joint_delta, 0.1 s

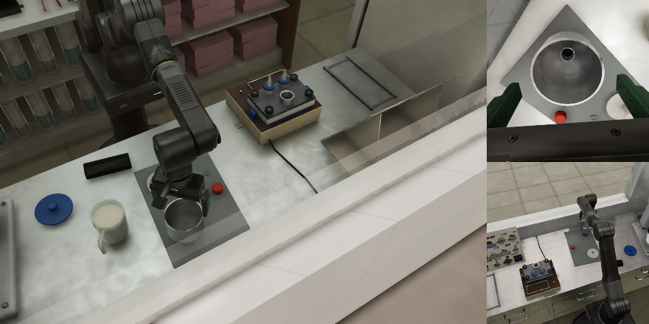R joints 4 58 38 0 84 42, 748 -112 185, 0 0 -100, -71 -70 0, 110. Torso joints 491. Base. Camera 1285 -295 1099, -50 34 -80, 52 85 3

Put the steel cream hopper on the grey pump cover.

R499512517500472501500 B500500500
